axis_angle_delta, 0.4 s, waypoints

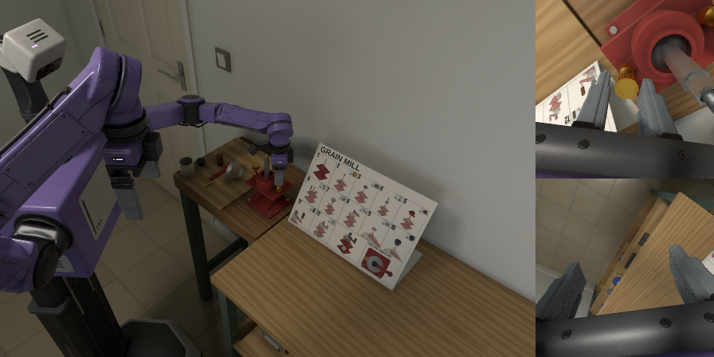R 354 -233 601, 0 0 -100, 0 100 0, 94. L 565 323 161, 0 0 -100, -7 100 0, 33. Base. Camera 606 -742 1085, -6 75 -66, 100 7 -1

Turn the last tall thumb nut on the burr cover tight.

right position: 0.0 0.0 0.0
left position: 0.0 0.2 -0.1; rotation: 0.00 0.00 1.00 13.0
base: 0.0 0.0 0.0
